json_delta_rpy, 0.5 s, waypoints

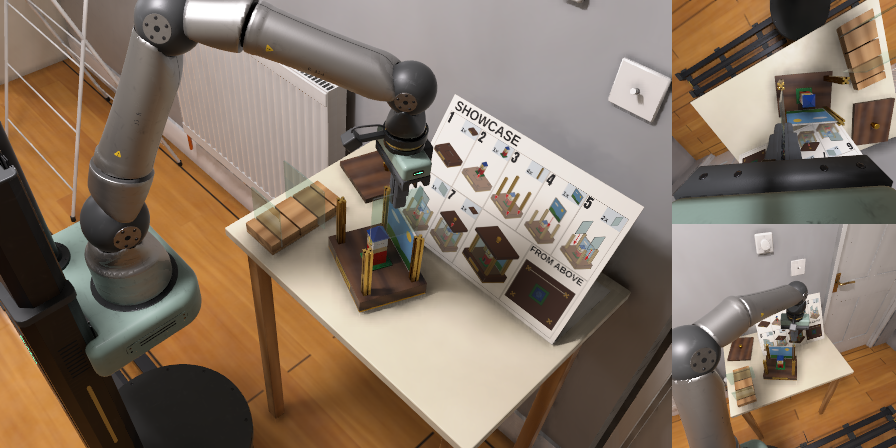R 399 -336 1066, 0 1 -100, 37 93 1, 2. Camera -221 -863 1850, 46 51 -72, 74 -67 1

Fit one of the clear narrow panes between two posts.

{"arm": {"position": {"x": 0.2, "y": -1.4, "z": -84.1}, "rotation": {"roll": -0.6, "pitch": 0.1, "yaw": -0.3}, "grip": 0.00}}
